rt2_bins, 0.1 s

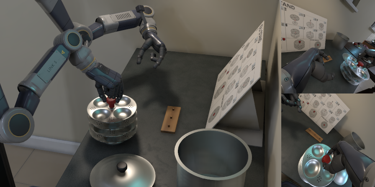R 395 50 154, 0 1 -100, 100 6 0, 14, tips 15 26 124, 16 66 125, 7 45 63, -10 43 56, -22 42 51. L 471 285 163, -27 -82 -50, -95 31 0, 33, tips 15 -14 124, 15 -80 125, 7 -44 74, -10 -40 66, -21 -39 60. Base. Camera 719 -976 884, -18 81 -55, 98 20 -3

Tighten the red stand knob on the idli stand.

0 128 128 128 128 128 101 255 128 128 128 128 128 128 128 128 128 128 128 128 128 128 128 128 128 128 128 128 128 166 128 128 128 128 128 128 128 128 128 128 128 128 128 128 128 128 128 128
